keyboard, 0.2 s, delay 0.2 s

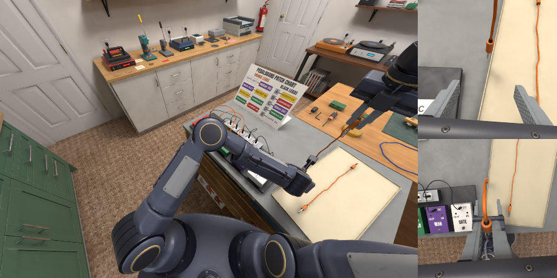R 404 262 280, 11 99 8, 65 0 -76, 13. L 396 581 276, 56 71 43, 61 0 -79, 75. Base. Camera 688, 0 77 64, 100 0 0

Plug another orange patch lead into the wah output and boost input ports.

R> x13
